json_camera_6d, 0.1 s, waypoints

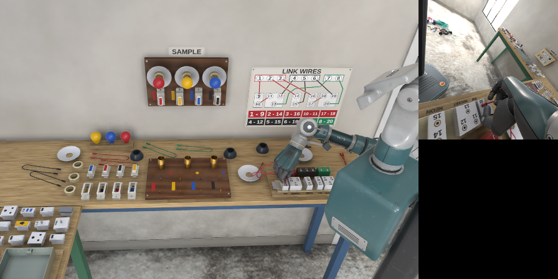R 296 156 1428, -7 79 60, -66 42 -63, 5, tips 18 32 106, 18 62 108, 7 43 73, -10 40 66, -22 39 59. Base. Camera 1916, 3 -78 -63
{"arm": {"position": [0.296, 0.156, 1.428], "rotation": [0.748, 0.444, -0.493, -0.660, 0.415, -0.627], "gripper": 0.005, "thumb": [0.018, 0.032, 0.106], "index": [0.018, 0.062, 0.108], "middle": [0.007, 0.043, 0.073], "ring": [-0.010, 0.040, 0.066], "little": [-0.022, 0.039, 0.059]}, "base": [0.000, 0.000, 0.000]}

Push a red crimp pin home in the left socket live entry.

{"arm": {"position": [0.294, 0.137, 1.417], "rotation": [0.746, 0.452, -0.489, -0.661, 0.413, -0.627], "gripper": 0.005, "thumb": [0.018, 0.032, 0.106], "index": [0.018, 0.061, 0.108], "middle": [0.007, 0.043, 0.074], "ring": [-0.010, 0.040, 0.066], "little": [-0.021, 0.039, 0.059]}, "base": [0.000, 0.000, 0.001]}
